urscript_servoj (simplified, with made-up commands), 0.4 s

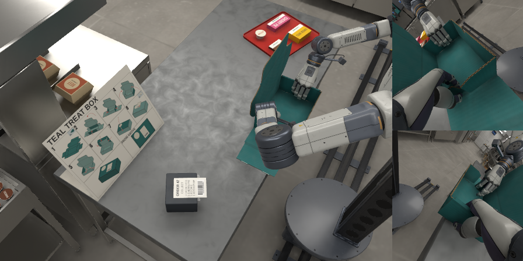R joints 14 46 -47 103 75 -57 -63, 362 -158 859, 1 1 -100, -3 100 1, 3, tips 16 49 121, 21 66 124, 4 67 124, -12 66 121, -27 69 109. L joints 67 41 -113 98 -98 29 146, 409 111 863, 1 11 -99, -3 99 11, 23, tips 15 -44 122, 21 -58 121, 2 -107 125, -12 -102 122, -28 -82 109. Torso joints 862. Base. Camera 229 965 2010, 31 -50 -81, -85 -53 0
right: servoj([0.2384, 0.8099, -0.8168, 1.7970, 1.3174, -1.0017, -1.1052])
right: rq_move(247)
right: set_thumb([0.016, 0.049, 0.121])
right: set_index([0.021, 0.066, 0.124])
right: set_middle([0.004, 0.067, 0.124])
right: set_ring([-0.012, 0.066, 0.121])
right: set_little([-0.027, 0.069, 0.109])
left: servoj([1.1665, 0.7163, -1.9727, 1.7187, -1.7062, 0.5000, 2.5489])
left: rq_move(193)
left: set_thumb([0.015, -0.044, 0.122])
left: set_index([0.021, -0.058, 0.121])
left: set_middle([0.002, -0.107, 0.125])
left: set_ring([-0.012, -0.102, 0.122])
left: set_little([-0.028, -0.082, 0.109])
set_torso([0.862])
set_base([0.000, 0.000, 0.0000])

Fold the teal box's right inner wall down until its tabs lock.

right: servoj([0.2444, 0.7809, -0.8299, 1.7467, 1.3021, -0.9953, -1.1159])
right: rq_move(255)
right: set_thumb([0.021, 0.080, 0.100])
right: set_index([0.020, 0.048, 0.118])
right: set_middle([0.005, 0.059, 0.122])
right: set_ring([-0.012, 0.061, 0.120])
right: set_little([-0.027, 0.068, 0.109])
left: servoj([1.1659, 0.6957, -1.9809, 1.6962, -1.7018, 0.5242, 2.5539])
left: rq_move(233)
left: set_thumb([0.016, -0.054, 0.118])
left: set_index([0.021, -0.050, 0.119])
left: set_middle([0.002, -0.108, 0.125])
left: set_little([-0.028, -0.083, 0.109])
set_torso([0.860])
set_base([0.000, 0.000, 0.0002])
